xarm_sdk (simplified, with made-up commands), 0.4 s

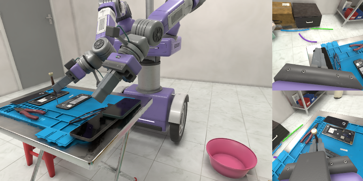R 664 -99 84, 49 -68 -55, -81 -58 0, 7. L 753 169 121, 70 -31 -64, -40 -92 0, 0. Camera 1045 421 272, -84 -42 -35, -44 90 -4
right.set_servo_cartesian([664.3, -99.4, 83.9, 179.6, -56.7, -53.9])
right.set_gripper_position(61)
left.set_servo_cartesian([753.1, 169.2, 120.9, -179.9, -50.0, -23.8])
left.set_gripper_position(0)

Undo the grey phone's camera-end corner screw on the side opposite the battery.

right.set_servo_cartesian([664.2, -99.0, 80.0, 179.9, -57.2, -54.2])
right.set_gripper_position(0)
left.set_servo_cartesian([753.1, 169.2, 121.1, -179.9, -50.0, -23.8])
left.set_gripper_position(2)
